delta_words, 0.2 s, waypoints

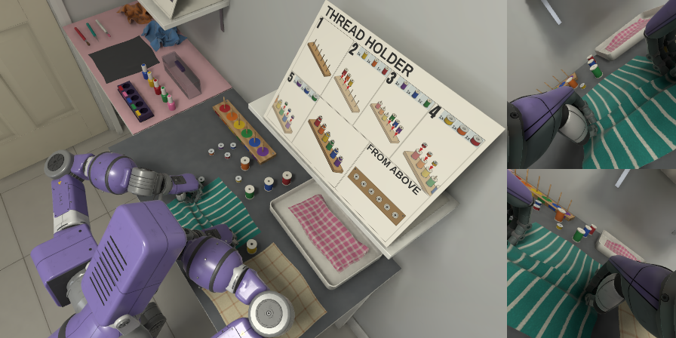R -98 1068 452, 6 100 4, 85 -7 52, 1, tips 16 43 121, 21 58 124, 4 60 124, -13 60 122. L -196 1068 606, 6 100 4, -85 7 -52, 0, tips 16 -43 121, 20 -57 124, 4 -57 123, -13 -57 122. Base. Camera 1081, 0 83 56, 100 0 0

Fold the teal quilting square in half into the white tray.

R right 1 up 1 tipaway 1 tipright 1 open 2t499500500i500499500m500500501r500498500 L right 0 tipaway 0t500499500i500503500m500500501r500502500 B500500500
